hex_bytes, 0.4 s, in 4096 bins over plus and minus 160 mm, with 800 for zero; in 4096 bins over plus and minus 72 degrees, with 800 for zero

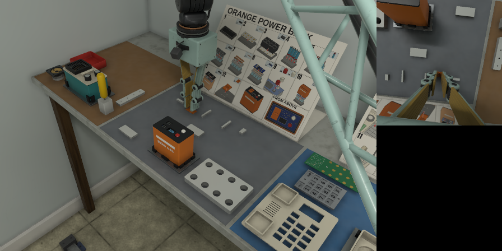R 19 607 856, 1 100 0, -70 0 71, 15. Camera 643, 1 64 77, 100 -1 0

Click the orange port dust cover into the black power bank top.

800804869802809801E9D
